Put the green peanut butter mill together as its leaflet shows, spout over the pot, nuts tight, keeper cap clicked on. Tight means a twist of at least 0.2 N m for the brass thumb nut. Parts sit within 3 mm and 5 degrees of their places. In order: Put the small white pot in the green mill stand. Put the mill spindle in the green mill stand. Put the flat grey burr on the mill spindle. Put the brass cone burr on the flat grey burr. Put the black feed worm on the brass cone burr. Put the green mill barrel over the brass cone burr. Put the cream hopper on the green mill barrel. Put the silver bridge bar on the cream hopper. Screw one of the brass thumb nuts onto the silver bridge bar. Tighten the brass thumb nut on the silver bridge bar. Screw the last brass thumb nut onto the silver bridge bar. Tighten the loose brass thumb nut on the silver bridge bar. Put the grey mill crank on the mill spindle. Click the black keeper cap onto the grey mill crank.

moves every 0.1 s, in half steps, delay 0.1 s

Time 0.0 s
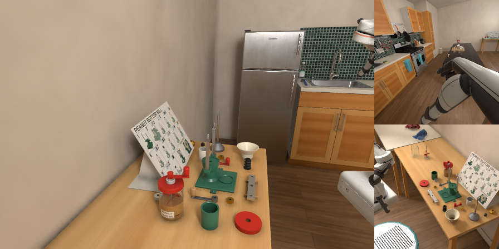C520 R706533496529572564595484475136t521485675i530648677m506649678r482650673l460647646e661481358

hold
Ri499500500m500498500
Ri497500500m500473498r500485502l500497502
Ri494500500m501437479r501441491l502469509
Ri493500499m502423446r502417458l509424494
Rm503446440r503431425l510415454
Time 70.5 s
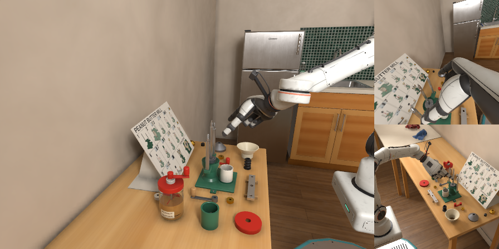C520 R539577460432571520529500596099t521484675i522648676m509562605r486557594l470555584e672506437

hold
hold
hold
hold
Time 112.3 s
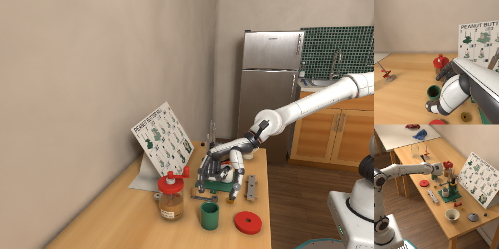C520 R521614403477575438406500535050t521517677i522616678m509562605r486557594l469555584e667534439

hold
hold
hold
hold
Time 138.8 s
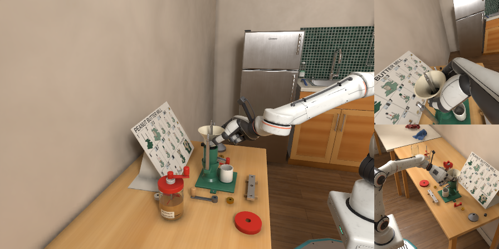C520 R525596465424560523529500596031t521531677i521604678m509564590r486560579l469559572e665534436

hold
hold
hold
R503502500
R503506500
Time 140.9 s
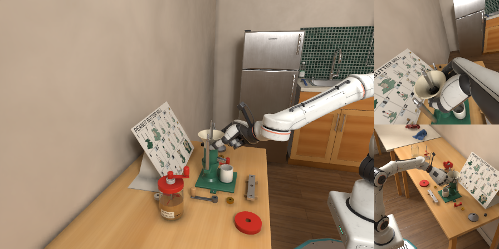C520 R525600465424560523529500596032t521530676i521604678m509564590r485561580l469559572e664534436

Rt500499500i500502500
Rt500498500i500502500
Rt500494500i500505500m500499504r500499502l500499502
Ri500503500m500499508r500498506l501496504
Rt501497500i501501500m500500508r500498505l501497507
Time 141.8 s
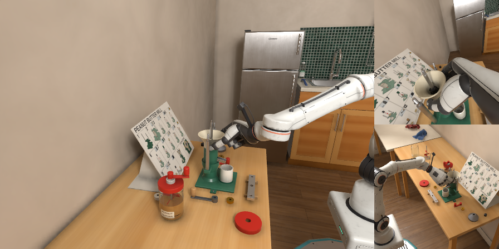C520 R525600465424560523529500596041t521524676i522609678m509562602r486557590l469556579e665534436

R546490488r500500502l500500502
R557492485r500500501l501500502
R562492484
R562496484l501500502
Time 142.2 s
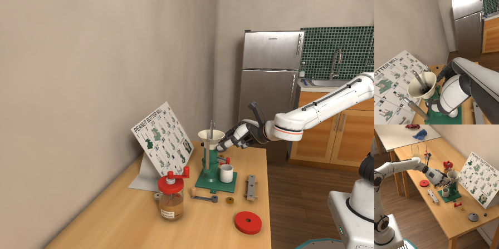C520 R535598462423560523529500596040t522524676i521609678m509562605r486557593l469556582e673533438

R547498489l500499501
R531498493
R514500498
hold
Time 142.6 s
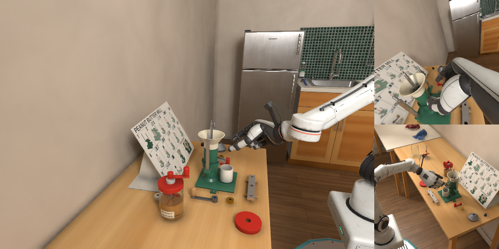C520 R545597459423560523528500596040t521524676i521609678m509562605r486557594l469556584e682532440

hold
hold
Ri500501500
Rt500494502i502508502m499500510
Rt500481502i505522502m498508536
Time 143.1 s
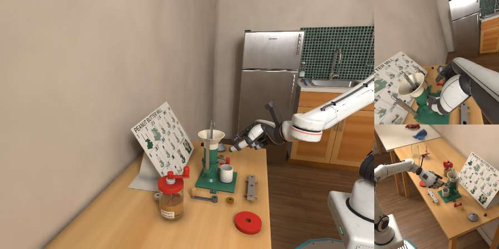C520 R545598459424560523529500596040t521524676i521609678m509562605r486557594l469556584e682532440

Rt500470500i508527501m498544563
Rt500469497i508524498m500578558
Rt500479497i508518497m502569532
Rm502544507
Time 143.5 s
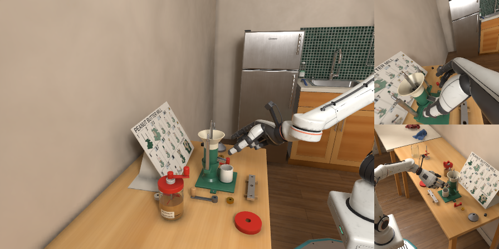C520 R545598459424560523529500596105t521494677i529638679m507604671r486557594l469556584e682532440

Rm501517500
hold
R503498500499498499500t500503501i500496501m500495500
R503500500499494496500t500509502i500491501m500489500
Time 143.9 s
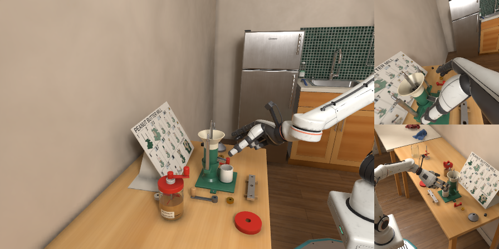C520 R545598459424560523529500596136t521484675i534649677m509648678r486557594l469556584e682532440

R504500502498486491500t500514502i500487501m500489500
R504500502496480487500t500513501i500489500m500489500
R507500502496478484500t500509500i500490500m500488500
R507502499498476483500t500508499i500490500m500488500
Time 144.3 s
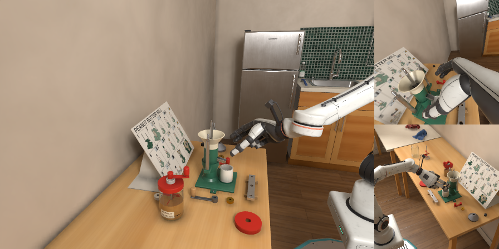C520 R546598458426565515520500598115t522498677i534634678m509635678r486557594l469556584e686532441

R507502499498476483500t500509500i500490500m500488500
R506502500499476484500t500509500i500490500m500488500
R506502500499476484500t500510500i500490500m500488500
R507504499501478483500t500509500i500489500m500488500
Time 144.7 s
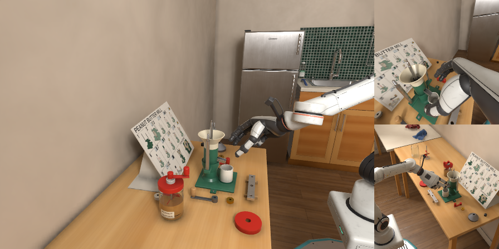C520 R547599457433574501501500600090t521509677i534622678m509619678r486557594l469556584e693532442

R507504499501478483500t500509500i500489500m500488500
R506506497502476485500t500509500i500488500m500487500
R506506497504476483500t500509500i500487500m500494500
R509506498504476483500t500510500i500494500m500495500
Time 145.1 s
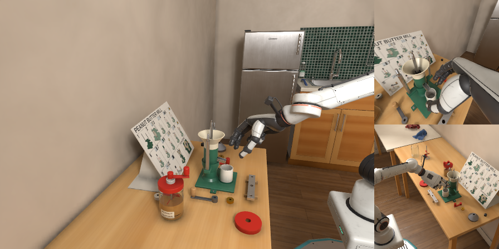C520 R549601456444582490483500599063t521520677i534607678m509603678r486557594l469556584e696533441

R507506496505476485500t500511500i500495500
R507508496505476485500t500504499i500495499m500495499l501500500
R509508495505476485500i500498500m500499500
R509508495506478486500t500501500i500499500m500499500
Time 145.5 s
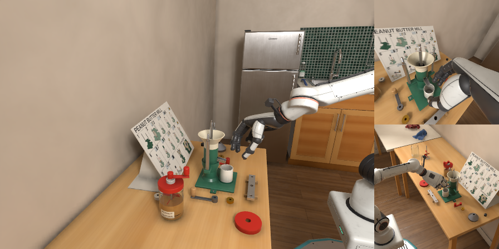C520 R551604455457589484466500594044t522532677i534598678m508598678r486557594l469556584e696533441

R510508493506478486500t501514498i499495499m500495498r500500498l500500498
R510510493506476486500t500502500i500500499m500501500r501500500l500500501
R510508493508476488500t499500500i500502500r500500501l500500501
R510508493509476486500t499496501r500500501
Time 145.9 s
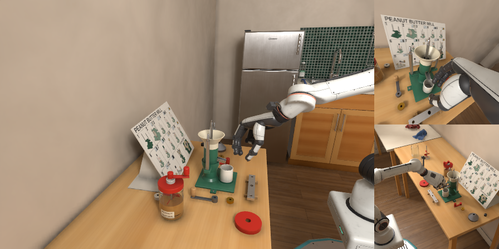C520 R554606453471594482449500586033t522539676i533594677m508594677r486557593l469556583e696533440

R512508492510476488500
R512510489509476489500
R513510488509476489500
R513510488510478488500
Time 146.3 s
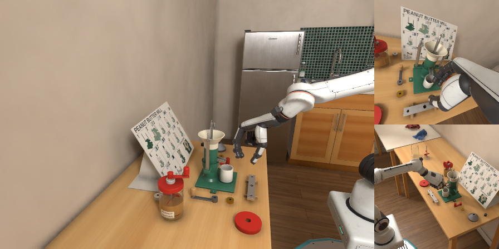C520 R556608451483598486434500575041t521535677i534598678m509598678r486557594l469556585e695533440

R512510489512478489500
R512512489512476489500
R512516489510476491500
R510520488512476492500
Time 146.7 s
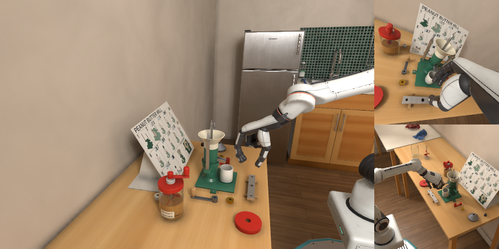C520 R560611449494600493422500562041t521535677i534598678m509598678r486557594l469556585e695533441

R509522489513476493500
R507526490513476493500
R506530492513476493500
R505534493513476493500
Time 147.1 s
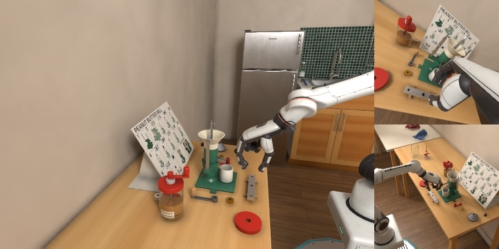C520 R562616446501600502412499547041t521535677i534598678m509598678r486557594l469556585e694533441

R503532494512478495500
R503526494509482498500
R502516496506488497500
R501508499501494499500
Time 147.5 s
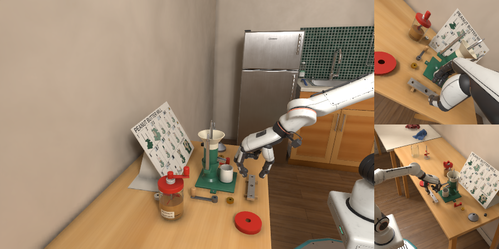C520 R562623445504599512405500531041t521535677i534598678m509598678r486557594l469556585e693532441

hold
hold
hold
hold
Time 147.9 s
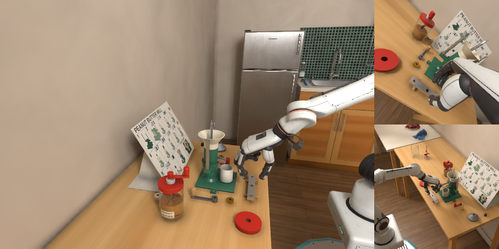C520 R562625445504599513404500529041t521535677i534598678m509598678r486557594l469556585e692532441

R501514499
R501530499
R500542497501500501500
R502544496
R502538496
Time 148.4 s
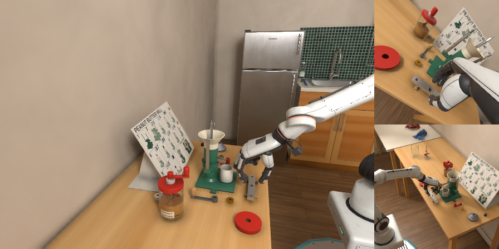C520 R562630445504599513404500529041t521535677i534598678m509598678r486557594l469556585e690532441

R500528497500500500500
R500516500
hold
hold
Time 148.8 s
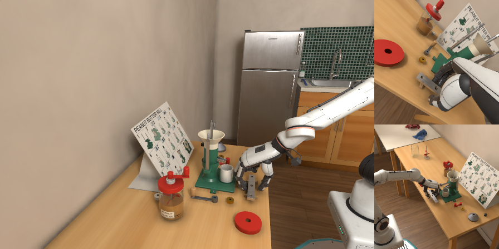C520 R562637444504599514404500529041t521535677i534598678m509598678r486557594l469556585e687532441

hold
Rt500506500i500495500m500495500
hold
Rt500505500i500495500m500495500
Rt500504500i500495500m500495500
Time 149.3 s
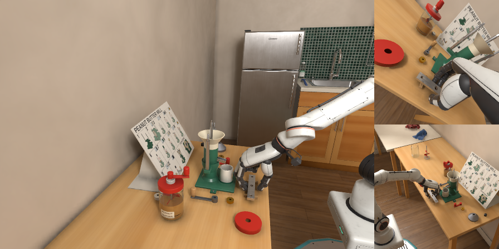C520 R562637444504599514404500529033t521540677i534594678m508594678r486557594l469556585e687532441

Rt500504500i500495500m500495500
Rt500504500i500495500m500495500
Rt500504500i500495500m500495500
Rt500504499i500498499m500498499
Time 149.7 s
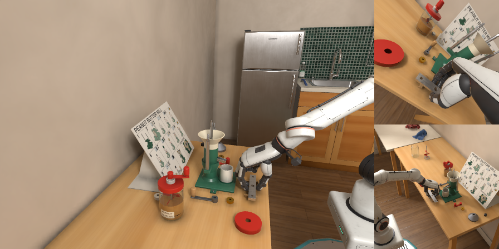C520 R562637444504599514404500529024t522544677i534589678m509589678r486557594l469556585e687532441

Rt501512496i499495498m500495497r500501496l501500497
Rt502520494i498492497m500492496r500500496l501501496
Rt502520494i498491497m500491496r500500496
Rt501520494i498489497m500490496r500500496l501501496
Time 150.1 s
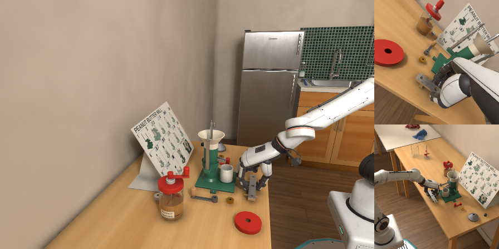C520 R562637444504599514404500529021t522546676i533588678m509588678r486557590l470556581e687532441

Ri499489497r500500496
Rr500501496l501501497
Rm499490496r500501496l500501497
R500486500
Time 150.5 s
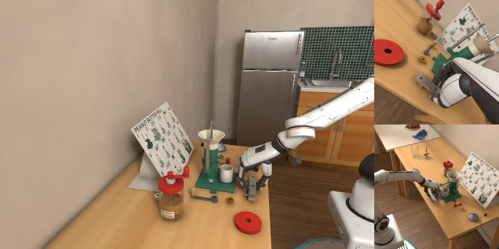C520 R562637444504599514404500529020t521546676i534587678m509588678r486558586l470558577e687532441

R500468500t502520494i498490497r499501496l500501497
R499444501
R496422504r499501497l500501497
R491410505
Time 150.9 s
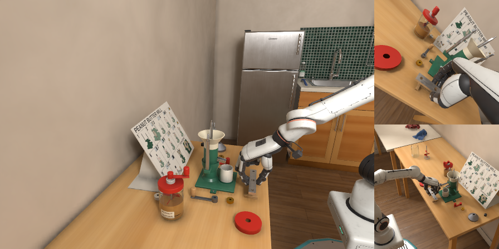C520 R562628444504599514404500529020t521546676i534587678m509588678r486559582l470559574e690532441

R484402506r500502498
R481402509
R477400513499502499500
R470398517
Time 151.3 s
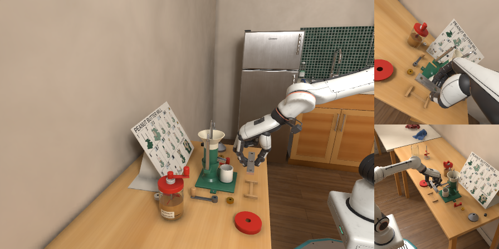C520 R558607446504599513404500529020t521546676i534587678m509588678r486560580l469559572e692532441

R462402518
R457406524
R452408528
R449412530501498501500
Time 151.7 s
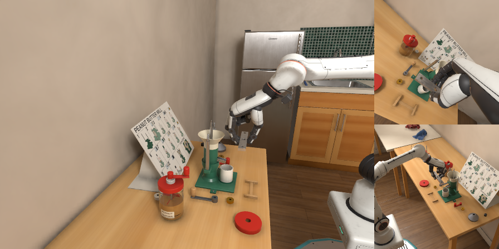C520 R550586450504599513405500530020t521546676i534587678m509588678r486560580l469559572e685532440

R446416530
R441420533500498500500
R433432537500496500500
R426454538501498501500
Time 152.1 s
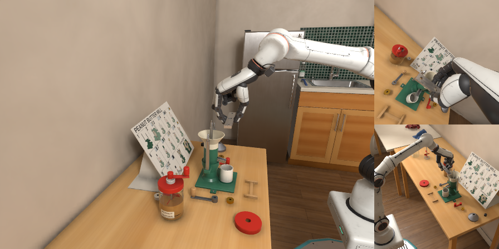C520 R537568457505599513404501528020t521546676i534587678m509588678r486560580l469559572e669533441

R422484539
R439512531501502501500
R472530517
R494526505
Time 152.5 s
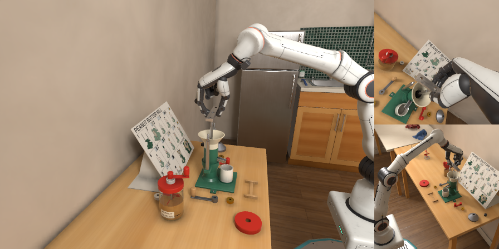C520 R523567464505599513404501528020t521546676i534587678m509588678r486560580l469559572e650539443

R503512500
hold
hold
hold
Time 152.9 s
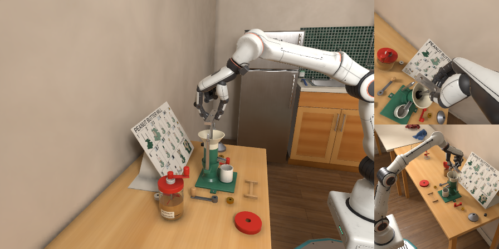C520 R522570465504599514404500528020t521546676i534587678m509588678r486560580l469559572e651538443

hold
R503508503499502501500
R503516503
R503522503500502500500
R504520502
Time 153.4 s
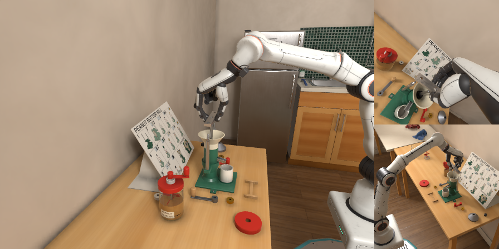C520 R522572465504599513404500529020t521546676i534587678m509588678r486560580l469559572e652538443

R503518500
R503516500
R503508500
hold
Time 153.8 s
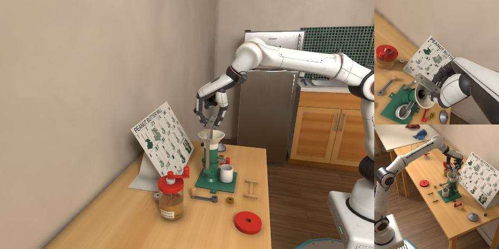C520 R522577465504599513404500530020t521546676i534587678m509588678r486560580l469559572e653537443

hold
R503498500
hold
R503500500
R503504500
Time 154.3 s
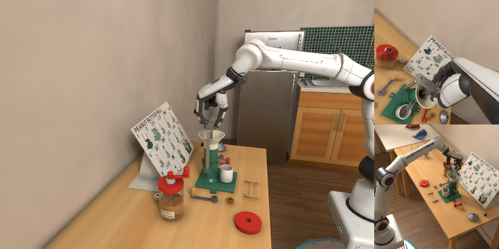C520 R522577465504599513404500530020t521546676i534587678m509588678r486560580l469559572e653537443

R504506502500498500500
R504504502
R503504500
R503506500
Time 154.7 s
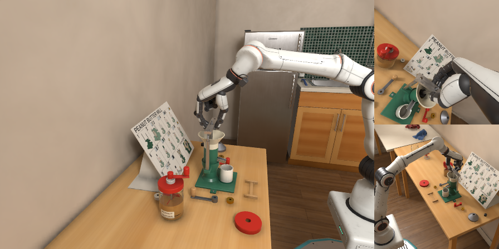C520 R522579465504599513404500529020t521546676i534587678m509588678r486560580l469559572e654537443

R501506501
R503504503
R504504502
R503504500
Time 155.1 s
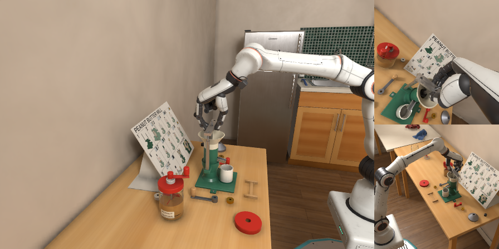C520 R522581465504599513404500529020t522546676i534587678m509588678r486560580l469559572e654537443

R503504500
R503504500
hold
hold
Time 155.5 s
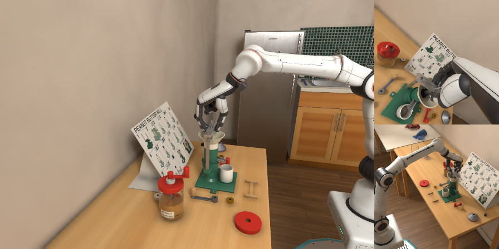C520 R522582465504599513404500529020t521546676i534587678m509588678r486560580l469559572e654537443

hold
hold
R503496500
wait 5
R503502503
R503504503
R503506500
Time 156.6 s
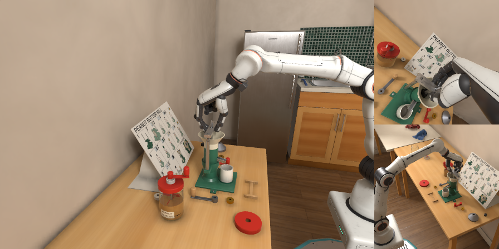C520 R522583465504599513404500529020t522546676i534587678m509588678r486560580l469559572e654537443

R503506500
R503506500
R503504500
R503504500
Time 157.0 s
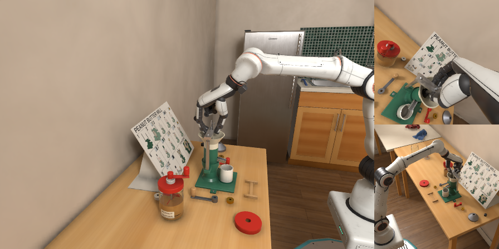C520 R522585465504599513404500529020t521546676i534587678m509588678r486560580l469559572e655537443

R503506500
R503506500
R503504500
R503504500
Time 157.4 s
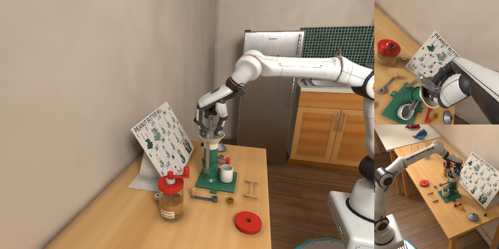C520 R522586465504599513404500529020t521546676i534587678m509588678r486560580l469559572e655537443

R504506502
R504506502
R503504500
R503498500
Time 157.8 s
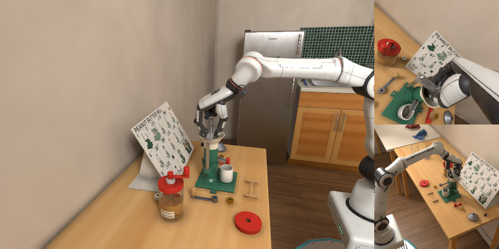C520 R522587465504599513404500529020t521546676i534587678m509588678r486560580l469559572e656537443

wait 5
Rt503519494m499491497r499501499
Rt501509498i499495499m500496499r500501500
Rt500499500i500501500m501500500r500499500
Rm500501500r500499500
Rt500499500i500502500m500502500
Rt500498500i500502500
Rt500497500i500503500m500503500
R501498501t500493500i500506500m500506500r500499502l500499502
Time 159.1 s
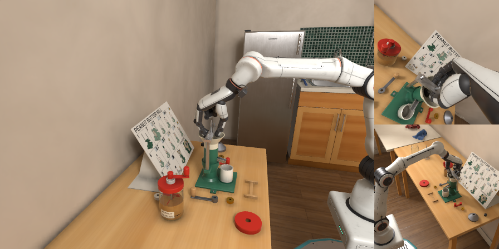C520 R522587465504599513404500529025t521543676i534590678m509590678r486560580l469559572e655537443

Rr500498508l501497508
Rr500498507l501498505
Rl501497505
R503484500r500500503l501498504
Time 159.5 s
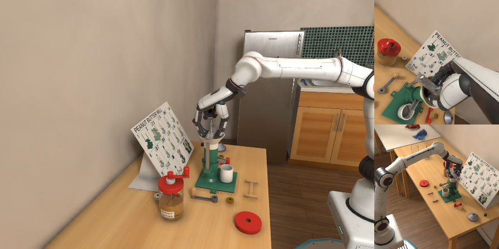C520 R522588465504599513404500529037t521537676i534596678m509596678r486558586l469557578e655537443

R503464500r500500503
R503442500r500500503
R504428502r500500503l500500502
R503430503r500500503
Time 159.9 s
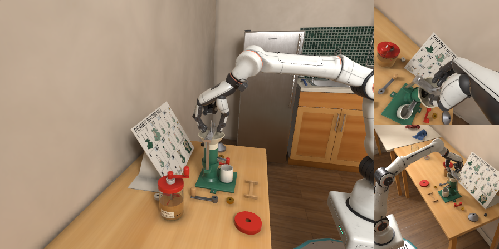C520 R522581465504599513404500529038t521536676i534596678m509596678r486557590l470555582e654537443

R501444501r500500503l500501502
R501466501
R503486500
hold
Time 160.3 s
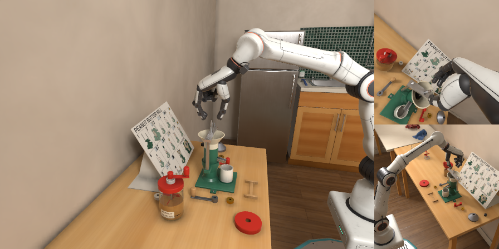C520 R522569465504599513404500529038t521536676i534596678m509596678r486557593l470555584e651538443

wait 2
Rt500498501i500504501m500499499
Rt500486503i498517503m499485489
Rt500468502i496535502m498469465
Rt500459499i491538499m499470444
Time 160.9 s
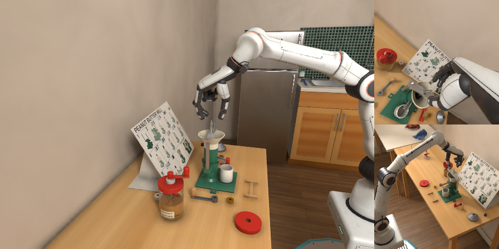C520 R522569465504599513404500529048t521528679i533608681m508586670r486557594l470555585e650538443

Rt501465497i491531496m500485451
Rt500478496i492518495m502496469
Rm501498488
Ri499504499m501499492
